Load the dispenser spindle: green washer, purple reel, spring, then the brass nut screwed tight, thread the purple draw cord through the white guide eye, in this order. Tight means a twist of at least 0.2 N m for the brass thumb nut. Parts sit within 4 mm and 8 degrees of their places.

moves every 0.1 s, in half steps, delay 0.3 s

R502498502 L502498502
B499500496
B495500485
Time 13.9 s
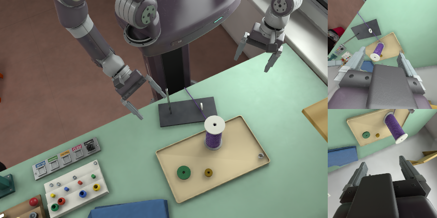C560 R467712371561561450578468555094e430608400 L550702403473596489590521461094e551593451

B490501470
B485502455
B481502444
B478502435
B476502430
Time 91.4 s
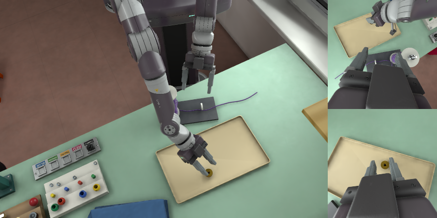C560 R512762333554571455436500423040e465669402 L506725393487577437402500519080e522615452

hold
hold
hold
hold
L498498501
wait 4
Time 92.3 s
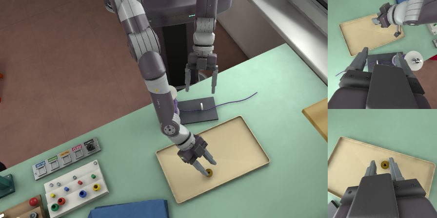C560 R512762333554571455436500423040e465668402 L508725392490576436401500515080e522615452

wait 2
R500502500
R501506497
R502514493
R504522492
R503526495
R501526497
R500522500
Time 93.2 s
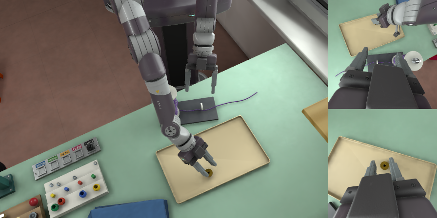C560 R512764332554571455436500423040e465671402 L508725392490576436401500515080e522615452

R498516501
R498508501
R499506503
hold
hold
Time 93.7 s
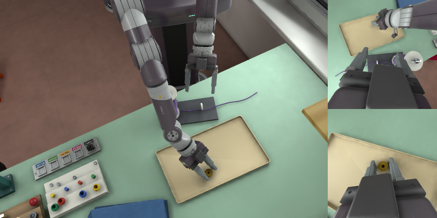C560 R513770330555571455436500423040e465680402 L508725392490576436401500515080e522615452

R497500503
R497496505501500502497
hold
R499496503500500500497
hold
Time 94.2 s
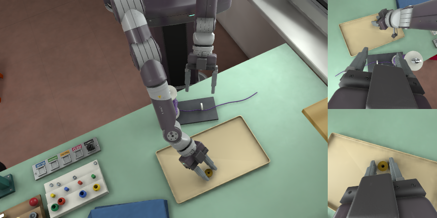C560 R512770331555570455436500423040e465680402 L508725392490576436401500515080e522615452

R499496503498500501497
hold
R501498502500500500497
hold
R499496503500500500497
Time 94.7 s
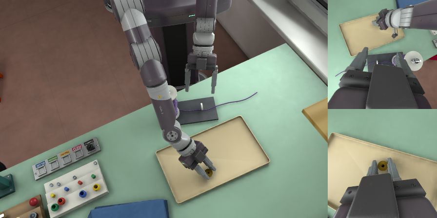C560 R512770331554571455436500423031e465679402 L508725392490576436401500515080e522615452

hold
hold
hold
R499490503
R499480504
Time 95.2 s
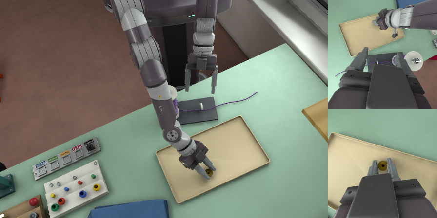C560 R512770331554571455436500423029e465679402 L508725392490576436401500515080e522615452

R497458510500498500500
R491440518500496500500
R485424530500494500500
R481414542500490500500
R477412552500488500500
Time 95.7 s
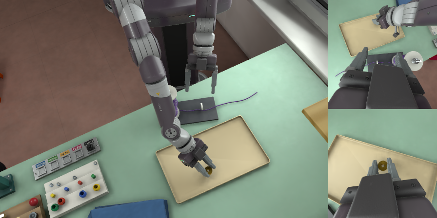C560 R512764332555571455437500423029e465673402 L508725392490576436401500515080e522615452

R473414558502488499500
R469418563502488499500
R467426566502488499500
R465428571500488500500
R463432578500488500500
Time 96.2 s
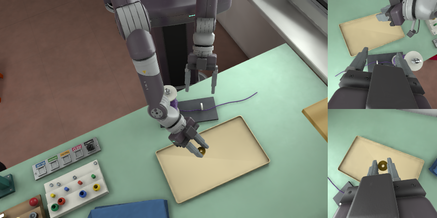C560 R505742344558570460443500418029e461646404 L508725392490576436401500515080e522615452

R462438581502486499500
R461444583502486499500
R459452584502488499500
R459458584502488499500
R457466586502488499500
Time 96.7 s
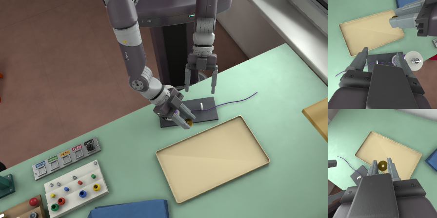C560 R495724364562570466452499412029e453623413 L508725392490576436401500515080e522615452

R458476588500488500500
R459488584500488500500
R463500578502488499500e471488527
R475506557502492499500
R485508537
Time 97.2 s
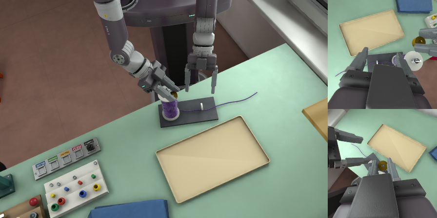C560 R484715386565570472461499408029e445610424 L508725392490576436401500515080e522615452

R493504517
R498502507
R501500502501498502500
hold
hold
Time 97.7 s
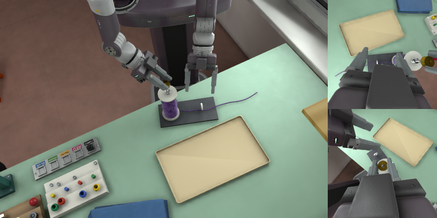C560 R479716397567570475465500406029e440609428 L508725392490576436401500515080e522615452

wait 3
R499502503
R499506503
R500510500
R502514499
R502516499
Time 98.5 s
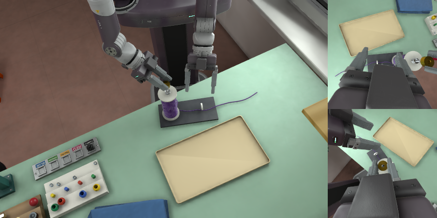C560 R479717397566571476466500406029e440609428 L508725392490576436401500515080e522615452

R500516500
R499514503
R501508502
R501502502
hold
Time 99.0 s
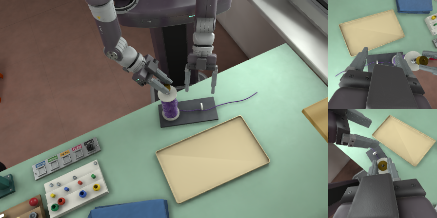C560 R479722396566571476466500406029e440614425 L508725392490576436401500515080e522615452

hold
R501498502499506498490 L505510503500504500500e499504485
R501498502499512498490e500502500 L509524501502508499493e502514474
R500498500500520500490 L515544501503514497500e507530458
R500498500500528500500e506498506 L522564501503522497461e516546446
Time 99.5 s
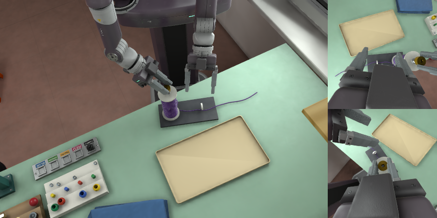C560 R479722396566571476466500406029e440614425 L508725392490576436401500516080e522616451

R498500501500534500500 L526580502504528499500
R498500501500536500500 L528586501506530498465
R498500501500538500500 L530590502506530498500
R498500501500538500500 L529588505506530498500
R498500501500538500500 L525582504504526499500
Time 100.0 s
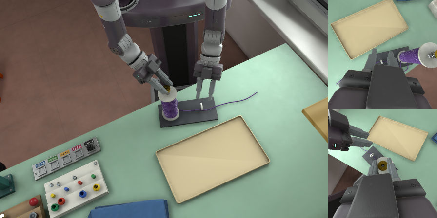C560 R478722396560571462446500416028e443613427 L512739392481579441405501531034e525625440

R498500501500538500500 L522576503503520497500
R500500500500536500500 L514564504501514497500
R501500502500530500516 L507546502
R501500502503520501500 L503532501500502500500
R501500504505512503500 L501520502
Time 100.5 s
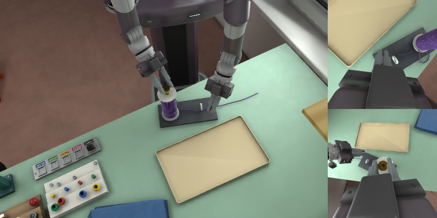C560 R477722395542570443419500441028e452613433 L519762393468581451416500554005e536646429

R501502502510506505500 L501512502
R501504502518500509500 L501508502
R500506500528498514500
R500508500536500518500
R501508502541500520500
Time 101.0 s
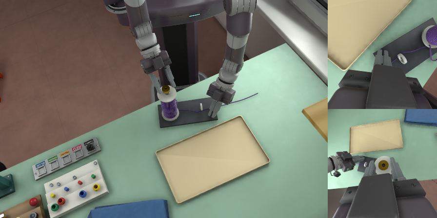C560 R477723395529574439410500457044e458612436 L520770393467581452418500557005e538654427

R499506504541500520500
R497506505541500520500
R497506505541500520500
R497506505536500518500e516504467
R496504508533500516500
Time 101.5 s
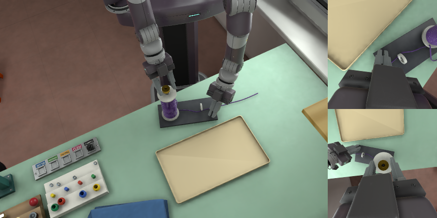C560 R477725396515594470410500456044e459606434 L520770393467581452418500557005e538654427

R497504505525500513500
R499502503515492508500
R499500503506456504500
R499498503503416501500
R501498502502396499500
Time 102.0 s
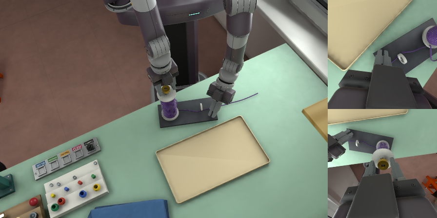C560 R476727397501600497410500456044e462608427 L520770393467581452418500557005e538654427

R500498500499392498500
R500500500499394498500
R501500502500392500500
R501498502500394500500
R500498500500394500500
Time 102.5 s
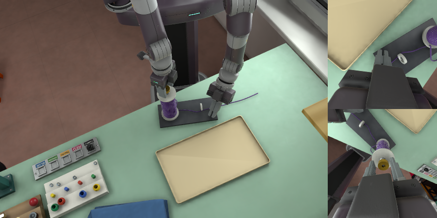C560 R476727397500600500462500408044e462608426 L520770393467581452418500557005e538654427

R500500500500392500500
R500500500500392500500
R500498500499392498500
R500498500499394498500
R501500502500394500500
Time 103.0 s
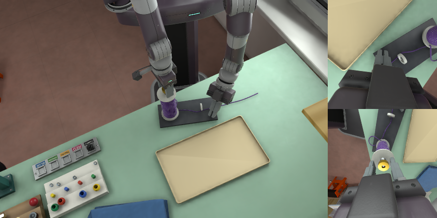C560 R476727397500600500566500425044e463608426 L520770393467581452418500557005e538654427

R503500501500400500500
R502498499500438500500
R500498500
R500500500500498500500
hold
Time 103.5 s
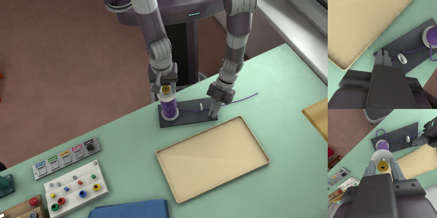C560 R476727397500600500599500510044e463608427 L520770393467581452418500557005e538654427

R500498500500500500495
hold
hold
hold
hold
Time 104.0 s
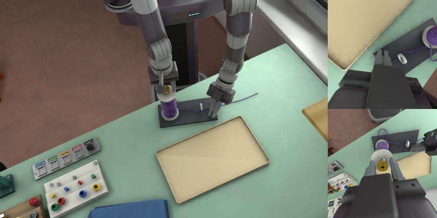C560 R476727397500600500599500514039e463608427 L520770393467581452418500557005e538654427

hold
R502500499
hold
R500500500
hold
R500500500
R500500500500500500497
R499498498
R499498496500500500493
hold
